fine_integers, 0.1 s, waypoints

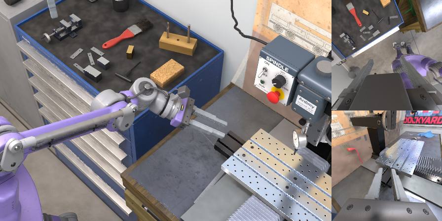R 567 -119 155, 78 -48 -41, -57 -81 -14, 24. L 226 289 377, 0 0 -100, 0 -100 0, 80. Camera 157 -798 1182, 22 60 -77, 94 -35 -1
56674,-11941,15494,23217,-8546,15637,2442,22596,28857,37740,31407,-8,6,8000

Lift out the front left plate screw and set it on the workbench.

58344,-15539,14934,22417,-7526,15533,2442,22612,28826,37743,31411,-8,-2,8000
